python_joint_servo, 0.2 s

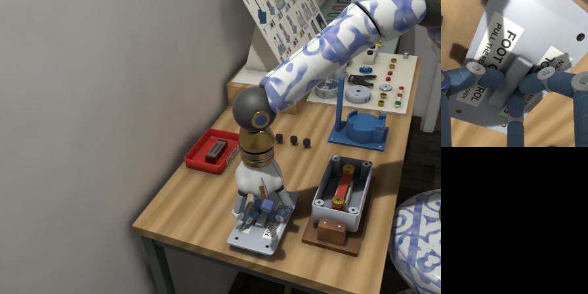R joints -3 25 29 101 -14 58 37, 467 195 24, 0 0 -100, 100 0 0, 15, tips 0 -20 132, 10 8 130, -10 8 130. Torso joints 415. Base. Camera 235 748 638, 39 -71 -59, -90 -42 -10
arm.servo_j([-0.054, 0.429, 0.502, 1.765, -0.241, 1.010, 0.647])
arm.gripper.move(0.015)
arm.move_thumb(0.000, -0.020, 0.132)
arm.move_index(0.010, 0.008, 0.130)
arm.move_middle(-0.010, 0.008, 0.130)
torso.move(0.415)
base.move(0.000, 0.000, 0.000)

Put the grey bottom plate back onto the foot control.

arm.servo_j([-0.036, 0.383, 0.513, 1.763, -0.215, 1.048, 0.621])
arm.gripper.move(0.000)
arm.move_thumb(0.000, -0.010, 0.126)
arm.move_index(0.008, -0.001, 0.126)
arm.move_middle(-0.008, -0.001, 0.126)
